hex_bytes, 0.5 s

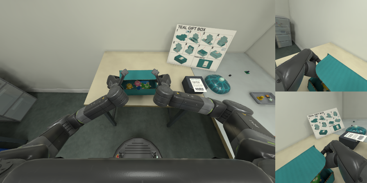R 120 431 405, -36 62 69, 85 -10 52, 0, tips 14 40 124, 17 56 125, 6 45 62, -10 43 55, -22 42 51. L -108 432 400, 31 63 71, 88 10 -47, 0, tips 15 -39 124, 16 -54 126, 7 -45 63, -10 -43 56, -22 -41 51. Base. Head 0 52. Camera 557, 0 82 57, 100 0 0

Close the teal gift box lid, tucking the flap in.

7CB7F98037F48167FEFFF8107F57F97FB8108088008008008008008008008008007CC7F480280A816809FF08008008007F57EF80A800800800800800800800800800800800800800800
